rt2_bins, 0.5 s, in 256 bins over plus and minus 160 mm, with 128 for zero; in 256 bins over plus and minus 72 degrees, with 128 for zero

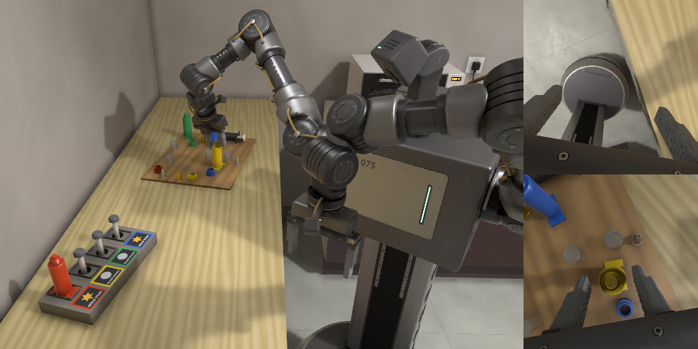R -55 -693 118, -40 -9 -91, -21 98 0, 50. L 384 -44 214, 0 0 -100, 0 -100 0, 110. Base. Camera 949 213 742, -71 -50 -49, -58 81 1

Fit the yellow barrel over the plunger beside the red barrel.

0 128 128 107 128 127 128 140 128 128 128 128 128 128 0 128 128 128
